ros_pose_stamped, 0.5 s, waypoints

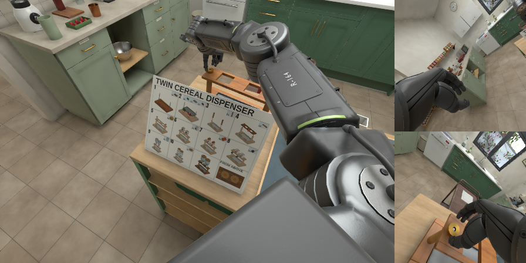R 673 -461 199, 0 0 -100, 30 -95 0, 40, tips 12 13 105, 20 66 105, 5 66 105, -8 34 56, -18 33 50. L 572 331 455, 36 -11 -93, -79 50 -36, 16, tips 13 -25 105, 20 -53 105, 5 -54 106, -8 -34 55, -18 -33 50. Base. Head -33 52. Camera 118 -39 636, 52 -33 -79, -54 -84 0
right_pose: {position: {x: 0.6725, y: -0.4606, z: 0.1991}, orientation: {x: 0.988, y: 0.152, z: 0.002, w: 0.000}}
right_gripper: {position: 0.0400}
right_thumb: {thumb_x: 0.0123, thumb_y: 0.0133, thumb_z: 0.1046}
right_index: {index_x: 0.0199, index_y: 0.0660, index_z: 0.1054}
right_middle: {middle_x: 0.0049, middle_y: 0.0658, middle_z: 0.1053}
right_ring: {ring_x: -0.0084, ring_y: 0.0341, ring_z: 0.0557}
right_little: {little_x: -0.0182, little_y: 0.0327, little_z: 0.0503}
left_pose: {position: {x: 0.5723, y: 0.3307, z: 0.4548}, orientation: {x: -0.483, y: 0.855, z: -0.138, w: 0.131}}
left_gripper: {position: 0.0162}
left_thumb: {thumb_x: 0.0129, thumb_y: -0.0247, thumb_z: 0.1046}
left_index: {index_x: 0.0197, index_y: -0.0532, index_z: 0.1053}
left_middle: {middle_x: 0.0053, middle_y: -0.0538, middle_z: 0.1056}
left_ring: {ring_x: -0.0079, ring_y: -0.0340, ring_z: 0.0553}
left_little: {little_x: -0.0177, little_y: -0.0330, little_z: 0.0502}
base: {forward: 0.0000, left: 0.0000, turn_left: 0.000}
head: {pan: -0.567, tilt: 0.908}

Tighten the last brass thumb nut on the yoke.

right_pose: {position: {x: 0.6703, y: -0.4608, z: 0.1989}, orientation: {x: 0.812, y: 0.583, z: 0.000, w: -0.003}}
right_gripper: {position: 0.0398}
right_thumb: {thumb_x: 0.0124, thumb_y: 0.0132, thumb_z: 0.1045}
right_index: {index_x: 0.0207, index_y: 0.0660, index_z: 0.1056}
right_middle: {middle_x: 0.0049, middle_y: 0.0657, middle_z: 0.1053}
right_little: {little_x: -0.0181, little_y: 0.0327, little_z: 0.0497}
left_pose: {position: {x: 0.5723, y: 0.3298, z: 0.4550}, orientation: {x: -0.483, y: 0.855, z: -0.138, w: 0.131}}
left_gripper: {position: 0.0167}
left_thumb: {thumb_x: 0.0129, thumb_y: -0.0245, thumb_z: 0.1046}
left_index: {index_x: 0.0202, index_y: -0.0529, index_z: 0.1053}
left_middle: {middle_x: 0.0052, middle_y: -0.0535, middle_z: 0.1055}
left_ring: {ring_x: -0.0079, ring_y: -0.0340, ring_z: 0.0554}
left_little: {little_x: -0.0173, little_y: -0.0321, little_z: 0.0492}
